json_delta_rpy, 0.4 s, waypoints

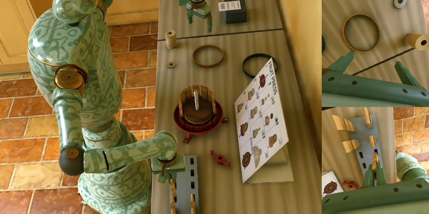R 403 -457 160, 0 0 -100, -100 -9 0, 7. L 495 421 152, 0 0 -100, -79 62 0, 110. Base. Camera 602 -1290 1489, -15 66 -74, 99 7 -13

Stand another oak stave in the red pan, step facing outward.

{"right": {"position": {"x": 37.8, "y": 77.5, "z": 32.7}, "rotation": {"roll": 1.6, "pitch": 0.0, "yaw": 31.9}, "grip": 0.00}, "left": {"position": {"x": 0.4, "y": 0.2, "z": -0.4}}}
